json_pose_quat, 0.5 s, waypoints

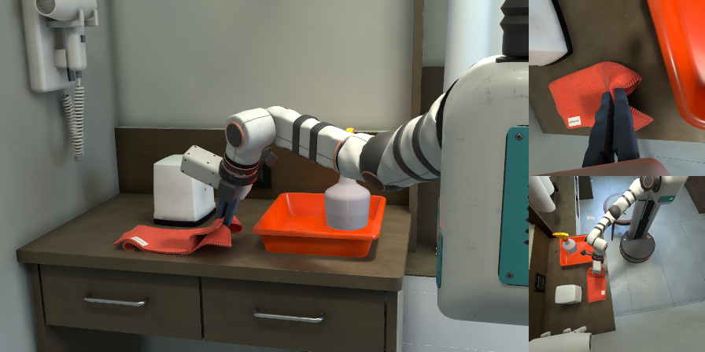R 506 -565 845, 35 -35 -87, -92 3 -39, 4. Camera 130 547 1204, 25 -94 -23, -97 -25 -3
{"arm": {"position": [0.506, -0.565, 0.845], "rotation": [0.015, -0.646, 0.719, -0.257], "gripper": 0.004}}

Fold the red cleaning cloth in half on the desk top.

{"arm": {"position": [0.481, -0.562, 0.816], "rotation": [-0.034, -0.666, 0.717, -0.202], "gripper": 0.000}}
